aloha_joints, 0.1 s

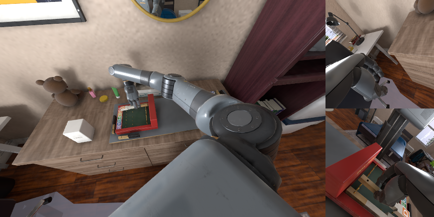R joints 64 29 -54 47 95 -112 -126, 581 -222 96, -5 -2 -100, -92 40 4, 8, tips 17 36 123, 25 61 124, 6 59 124, -14 42 57. L joints -35 71 16 127 40 -58 56, 440 453 175, 1 -1 -100, -90 -43 -1, 23, tips 17 -27 124, 25 -67 125, 6 -67 125, -14 -68 121. Torso joints 700. Base. Head -38 52. Camera 110 -81 650, 49 -36 -79, -61 -79 -2
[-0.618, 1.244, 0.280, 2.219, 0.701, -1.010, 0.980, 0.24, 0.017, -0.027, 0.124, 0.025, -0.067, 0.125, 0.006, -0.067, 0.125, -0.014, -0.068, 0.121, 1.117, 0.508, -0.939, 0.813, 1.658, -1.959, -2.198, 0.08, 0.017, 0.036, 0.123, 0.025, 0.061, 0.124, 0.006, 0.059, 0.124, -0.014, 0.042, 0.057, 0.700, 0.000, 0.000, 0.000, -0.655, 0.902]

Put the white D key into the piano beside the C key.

[-0.618, 1.243, 0.282, 2.219, 0.702, -1.009, 0.978, 0.24, 0.017, -0.027, 0.124, 0.025, -0.066, 0.125, 0.006, -0.067, 0.125, -0.015, -0.068, 0.121, 1.119, 0.504, -0.938, 0.807, 1.655, -1.959, -2.201, 0.00, 0.019, 0.055, 0.115, 0.024, 0.052, 0.121, 0.006, 0.049, 0.119, -0.013, 0.042, 0.057, 0.700, 0.000, 0.000, 0.000, -0.655, 0.902]
